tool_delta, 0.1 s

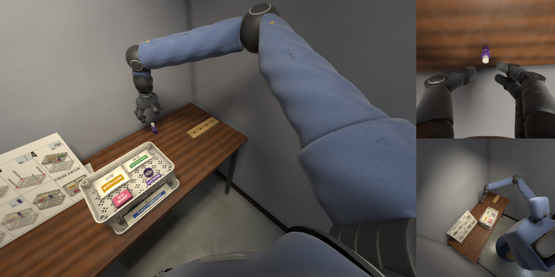R -328 562 699, -20 94 26, -80 -1 -60, 41, tips 0 -32 176, 15 31 178, -15 32 179. Base. Head -15 47. Camera 710, 0 73 68, 100 0 0

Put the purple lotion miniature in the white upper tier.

R497496505501500501501t500500500i500500500m500500500 B500500500 E501500
